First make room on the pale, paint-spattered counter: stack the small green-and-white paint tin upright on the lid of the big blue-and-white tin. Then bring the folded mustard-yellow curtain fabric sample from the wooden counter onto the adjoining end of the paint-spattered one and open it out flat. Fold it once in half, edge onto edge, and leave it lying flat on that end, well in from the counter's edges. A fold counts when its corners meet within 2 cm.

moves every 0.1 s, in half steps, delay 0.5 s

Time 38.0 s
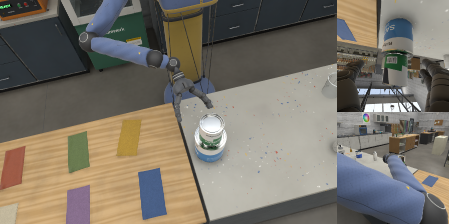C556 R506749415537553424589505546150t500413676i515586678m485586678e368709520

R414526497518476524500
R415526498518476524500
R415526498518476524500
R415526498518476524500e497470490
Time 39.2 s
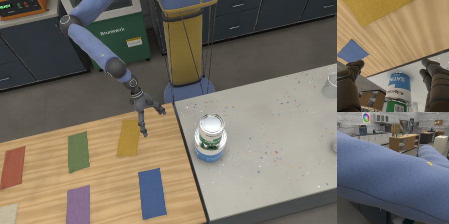C556 R452768414529590468545516588150t500413676i515586678m485586678e353684522

R421526499516478526500e531462456
R429522497514478522500e531456456
R445518500510482518500e526464465
R462512501506488513500e521470472
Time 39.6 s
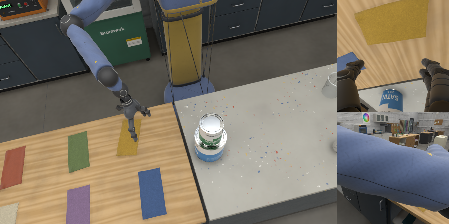C556 R433775414518597484526511596150t500413676i515586678m485586678e356681517

R480504501
R494496502501498504500
hold
R504496502
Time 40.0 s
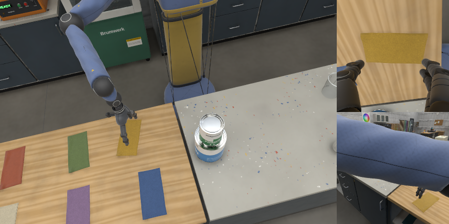C556 R417781413505600496508504600150t500413676i515586678m485586678e361674510

hold
hold
R500512503
R497532505
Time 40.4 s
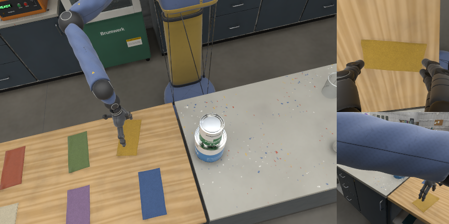C556 R412783413501600498504502600150t500413676i515586678m485586678e363669507

R494552505500502500500
R491560505
R494552505
R494536505
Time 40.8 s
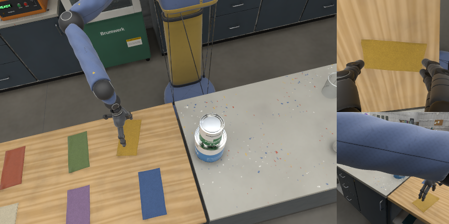C556 R413783413500600498504502600150t500413676i515586678m485586678e363669507

R500524506
R501518504
R503508503
hold
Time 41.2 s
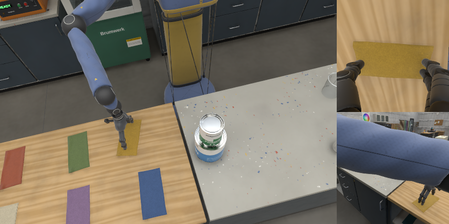C556 R411793413500600499505501600150t500413676i515586678m485586678e365674507

hold
hold
R506502508496506501500m500499500
R510502512496514501500
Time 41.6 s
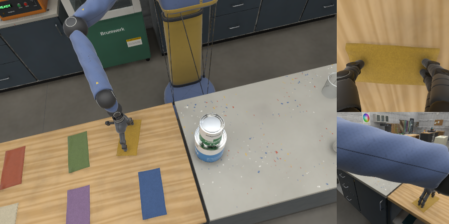C556 R410799413500600499505501600150t500413676i515586678m485586678e365677507

R517502520497524500500
R522502526497532500500
R525502529497538503500
R523502530497540503500i500499501m500498501
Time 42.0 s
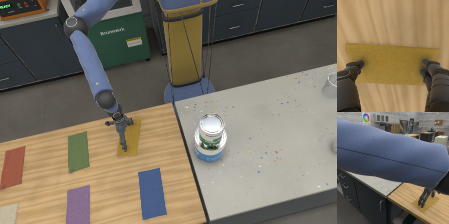C556 R410799413500600500505500600151t500413676i515586678m485586678e366677506

R526504531497540500500
R525504529497540500500e494506508
R526504528496540501500e497508505
R528504526497540503500t500501501
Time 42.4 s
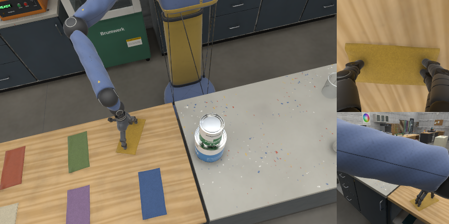C556 R413799416500600499520501598151t500413676i515586678m485586678e365678508

R528504524498540501500
R529504522497540503500i500499500
R528504521497540503500i500499500
R527504519497540503500
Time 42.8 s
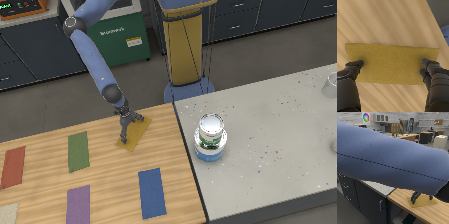C556 R418799423500600500550500587151t500413676i515586678m485586678e363679510

R528504518497540503500e506506495
R529504515498540501500e508490488
R530504514498540501500e509496489
R530504514498540504500m500499501e512508493
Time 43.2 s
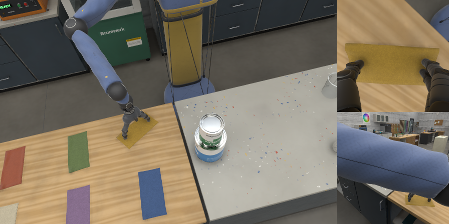C556 R423799426499600500569501572151t500412677i515585678m485585678e363681510

R530504514500540503500t500502500e514504488
R532504513500540503500e516494484
R530504511500540503500e517496483
R530504511500538503500t500502501
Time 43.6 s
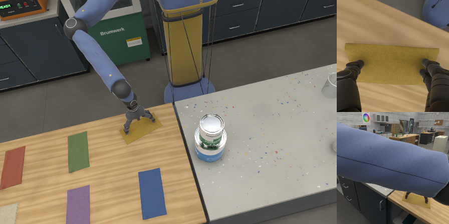C556 R428799430500600500588500547151t500412677i515585678m485585678e363681510

R530504511500530503500
R530504511500520503500
R534504513i500501500e522496479
R540504513e525486474
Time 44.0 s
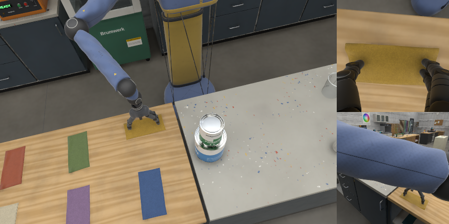C556 R434799432500600500598500520150t500413676i515585678m485586678e365680508

R543504514e528494474
R546504514
R546504514
R546504514501500504500
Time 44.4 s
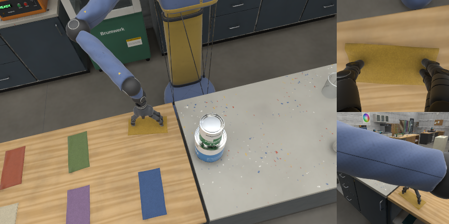C556 R440799433500600500600500502150t500412676i515585678m485585678e367680507

R544504512m500500499
R542504512i500499500e530498477
R526504509e521492482
hold
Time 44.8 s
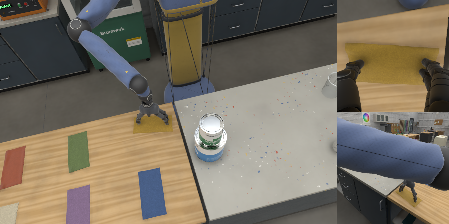C556 R448799435500600499600500501150t500413677i515586678m485585679e371678503

hold
Rm500500501
R507504505
R521504509i500500501m500500501
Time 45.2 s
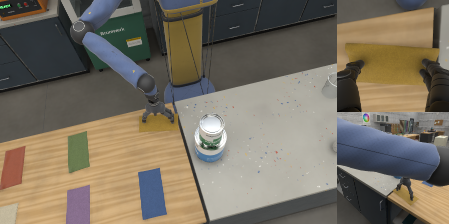C556 R456799437499600500600501501150t500413677i515586678m485585678e375679500

R536504512
R544504512e532494476
R547504513e534482472
R548504514e535488473
R555504516500498503500
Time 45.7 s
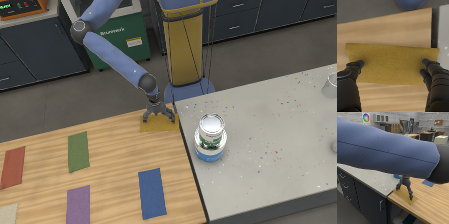C556 R457799437499600500600501501150t500413677i515585678m485586678e376678499

R562504518t500501500
R566504520500496503500
R568504519i500500499e554506470
R566504520501496504500e558486464
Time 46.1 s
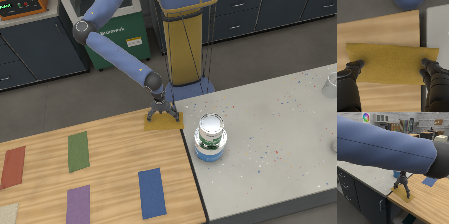C556 R465799439499600499600501501150t500413677i515585679m485586678e381676495

R568504519e561486464
R568504519e555500472
R566504520500496503500e557510475
R566504520
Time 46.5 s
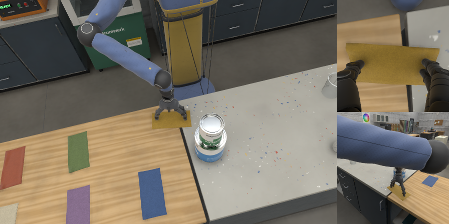C556 R477799442500600499600500502150t500413676i515586679m485586678e388677491

R566504520501496504500
R569504520i500500501e568496472
R569504520500496503500e571482469
R568504519500496503500e571486472
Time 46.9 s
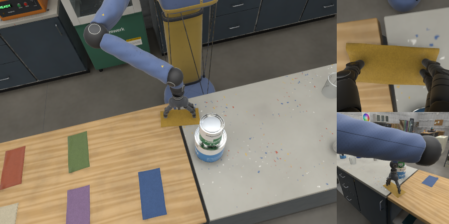C556 R490799445500600499600500504150t500413676i515586678m485586678e398675485

R569504520501496504500m500499500
R578504521501494504500t500501501
R582504523501494504500i500499500
R585504523500494503500
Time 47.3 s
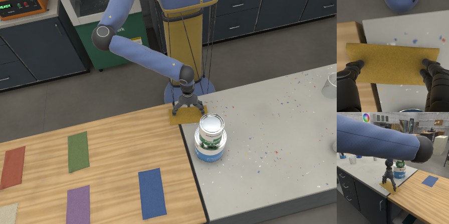C556 R503799449500600499600500506150t500413676i515586678m485586678e408676481

R587504523500494503500e584510484
R587504523500494503500e585508486
R587504523500492503500e588510489
R585504523500492503500m500501500e584510492
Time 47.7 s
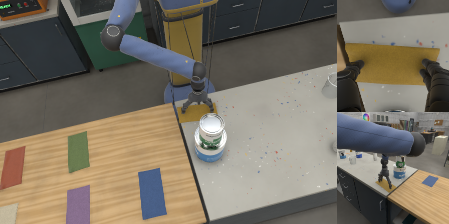C556 R518799453500600500600500509150t500413676i515586678m485585678e421674477

R585504523500494503500i500501500e592498491
R586504524500494503500t500502500e596480490
R586504524500494503500e601482493
R583504521498494504500
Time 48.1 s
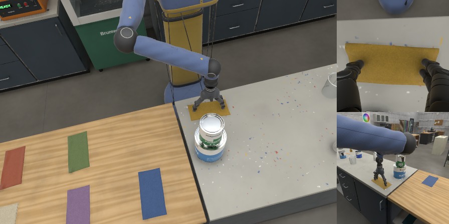C556 R535799457500600500599500513150t500412677i515585678m485585678e436676474

R569504520500494503500
R553504516
R529504510
R512504505497498503500
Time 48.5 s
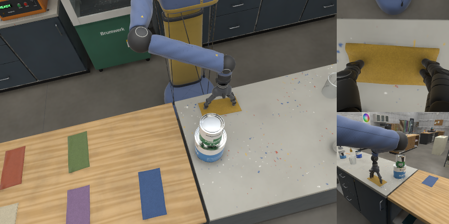C556 R552799461500600500598500518151t500412677i515586678m485586678e453674472

hold
hold
R501486504i500499500m500499501
R500470503500498503500t500505500i500495500m500495500
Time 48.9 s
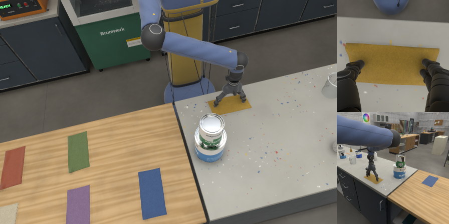C556 R567799465500600500598500521150t500413676i515586678m485586678e467674473

R493464498500490503500t500512500i500488500m500488500
R486468493501480502500t500511500i500488500m500489500
R485478492501472502500t500508500i500489500m500489500
R489488493500466500500t500505500i500489500m500488500e495478497
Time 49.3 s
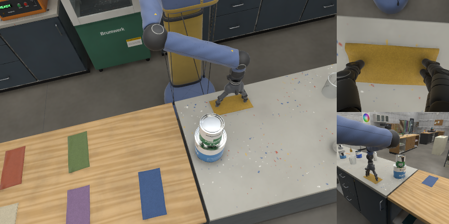C556 R568799465500600499598500522150t500413676i515586678m485586678e468674473

R493494495500464500500t500504500i500488500m500488500e500480497
R493494495500462500500t500505500i500488500m500488500e500482497
R490494495500462500500t500507500i500488500m500488500
R488492495500464500500t500508500i500488500m500488500
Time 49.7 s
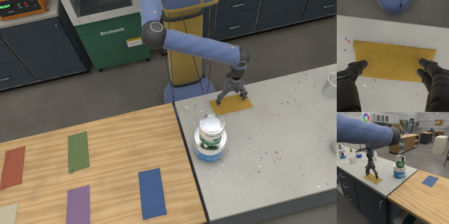C556 R567794464499600499596501529129t500424677i515575678m485576678e467670472

R489492493500464500500t500509500i500488500m500488500
R489494493500464500500t500509500i500488500m500488500
R488496495500462500500t500509500i500489500m500489500
R488496495500462500500t500509500i500495500m500495500
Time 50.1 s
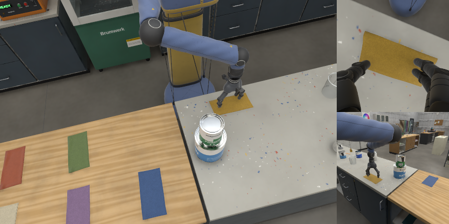C556 R565792463499600499587501550112t500429677i515564678m485564678e466665471

R488494492500464500500t500509500i500496500m500496500
R488494492500464500500t500511500e496480498
R486494493500464500500t500504499i500496499m500495499
R489494493500464500500t500516497i500486497m500486497
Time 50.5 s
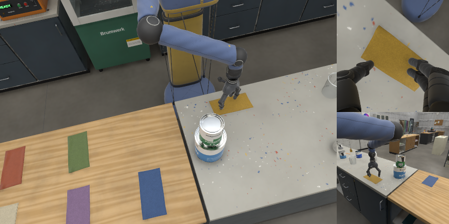C556 R562791461499600499568501574086t500440677i515548678m485548678e464662471

R488494492500464500500t500504500i500499500m500499500
R488494492500462500500t500511499i500495500m500495500
R488494495500462500500t500497501i500507501m500507501
R488496495500464500500i500505501m500505501
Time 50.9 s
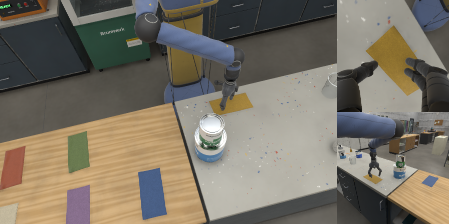C556 R559791459499600499548501588070t500449677i515542678m485542678e462658470

R489496493500464500500
R492496494500464500500e504482499
R495498497500464500500
R494502500500470500500
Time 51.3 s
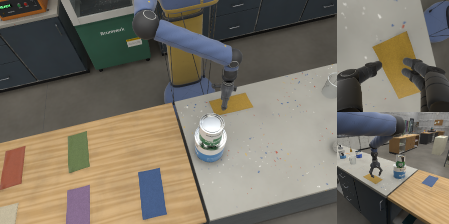C556 R556790456500600499519501598052t500461676i515536677m485535677e461654470

R493514498500482500500
R492526496
R496520498
R500506500500500500500
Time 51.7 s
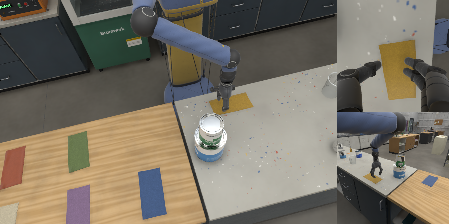C556 R553790455500600499493501600059t500458676i515540678m485540678e460650470

hold
hold
R500506500
R498516494497500500500
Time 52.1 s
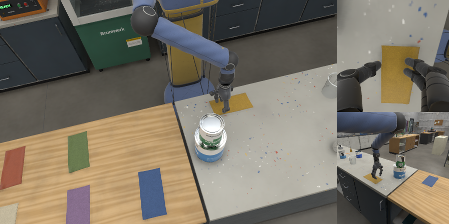C556 R552793454500600500478500598059t500458676i515540678m485540678e460650470

R499520493
R502518496
R503516500
R501514502
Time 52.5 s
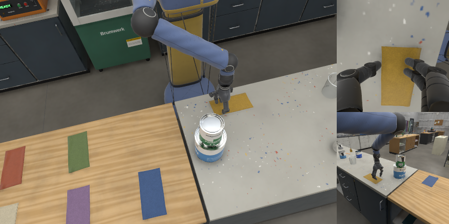C556 R552794453500600500478500597059t500458676i515540678m485540678e460651470

hold
R500508503
hold
hold
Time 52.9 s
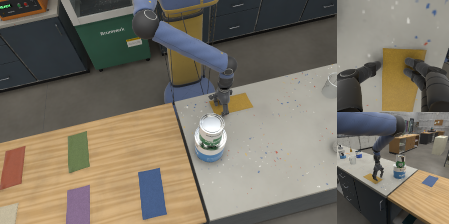C556 R551799452500600499478501597059t500458676i515540678m485540678e461654470

R500504503
R500500503t500504500i500496500m500496500
R500500506t500507500i500494500m500494500
R499500508t500507499i500494499m500494499
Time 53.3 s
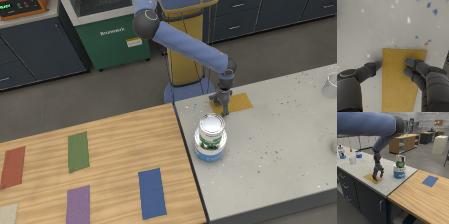C556 R551799452500600500478500597059t500458676i515540678m485540678e461655470

R499500511t500502500i500498500m500497500
R501500510t500504500i500496500m500496500
R499498508497500500500m500497501
R499500508t500504501i500497501m500497501
R501500510t500501500i500499500m500499500
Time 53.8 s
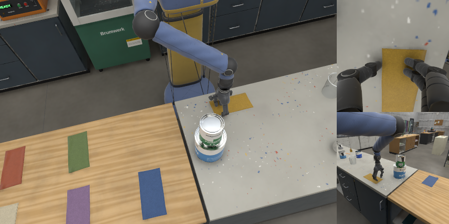C556 R551799452500600500478500597054t500461676i515538678m485538678e461655470

R501500510t500513496i500490498m500490498
Rt500524491i500482495m500483495
Rm500484496
Rt500511497i500490498m500490498
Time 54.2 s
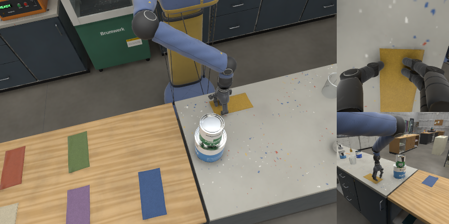C556 R551799453500600499478501597044t500467676i515533677m485533677e460655470

Rt500482507i500512504m500512504
Rt500479508
Rt500493506i500504504m500504504
R500498506497500500500t500501502i500498502m500498502
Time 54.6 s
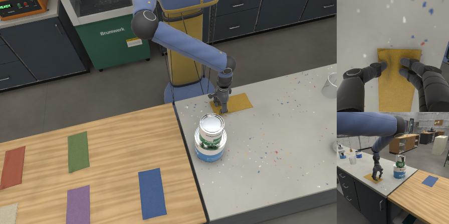C556 R551799454500600498478502597022t500479673i515524676m485524676e460655470

R498498510494500500500t500505500
R499500511493502498500t500506500i500495500m500495500
R501500510t500506500i500495500m500495500
R499500508496500498500t500505500i500495500m500495500
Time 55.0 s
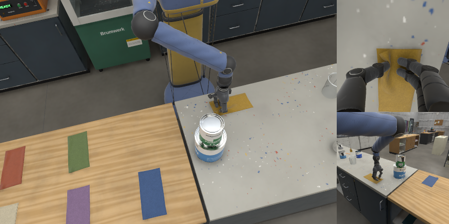C556 R551799454500600498478502597025t500476675i515524677m485523677e460655470

R499500508494500500500t500506500i500495500m500495500
R498500510494500500500t500506500i500495500m500495500
R499500511494500500500t500506500i500496500m500496500e500496500
R498498510494500500500t500506500i500496501m500496501e500496500
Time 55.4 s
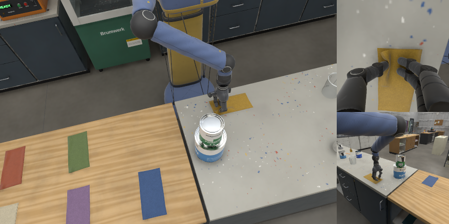C556 R551799455501600495478505597020t500478677i515521678m485521678e458654470

R499498511492500499500t500506500i500496501m500496501
R499498511492500499500t500506499i500496500m500496500
R499498511490500498500t500505500i500495500m500495500
R499500511487500498500i500495500m500495500
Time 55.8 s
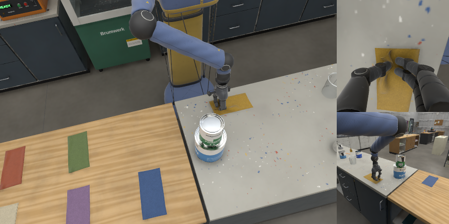C556 R550799457502600492478508597006t500486677i515514678m485514678e457654470

R499500511487500498500t500502499i500495500m500495500
R499500508492500499500t500508496i500495498m500496498
R500500506t500521490i500487494m500487494
Rt500531483i500479489m500480489
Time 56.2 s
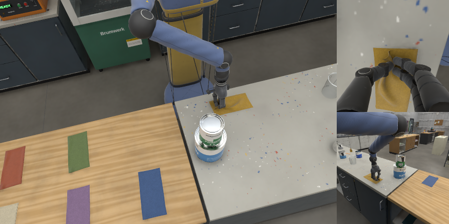C556 R550799458503599488478512597000t500491677i515509678m485509678e457653470

Rt500534480i500476487m500476487
hold
R503496503499500498500
R501486504497500500500
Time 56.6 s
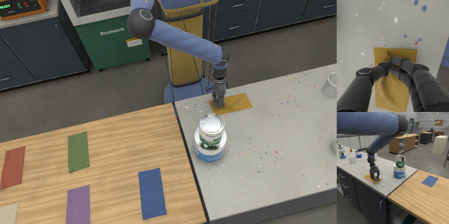C556 R549798460504598480479520596000t500490678i515507679m485506679e456653470

R499476508494500500500
R500470513493500498500
R499470514493500498500
R500472516494500500500
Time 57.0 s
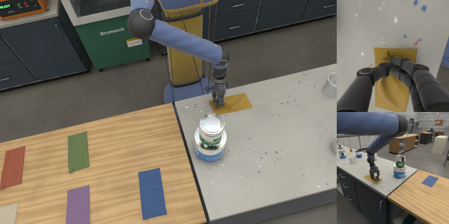C556 R549799460504598480479521595000t500493678i515507678m485506678e456653470

R500480513
R501488507
hold
hold
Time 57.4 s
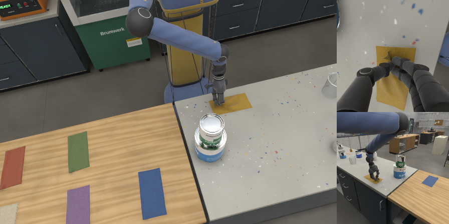C556 R549795461506597476479524595000t500493677i515507678m485506678e455651470

hold
R499488517494500500500
R496478535492500499500e502486499
R491474552490500498500e500484497
